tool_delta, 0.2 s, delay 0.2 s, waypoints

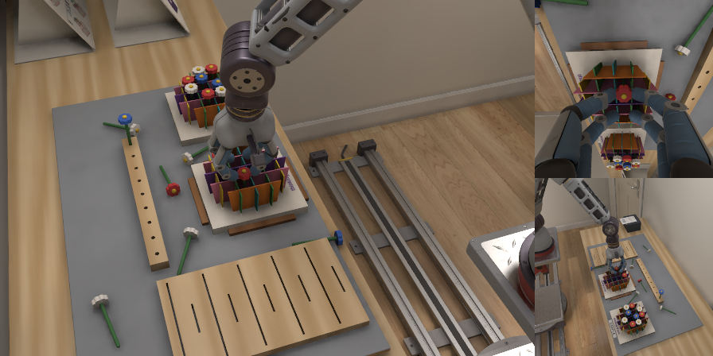R -42 671 728, -7 97 23, -95 0 -31, 19, tips 18 -17 147, 18 18 147, -18 15 146, -18 -15 146. Base. Camera 777, 0 70 72, 100 0 0

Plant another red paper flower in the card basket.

R500500500500500500502t500499500i500501500m500502500r500499500 B500501500
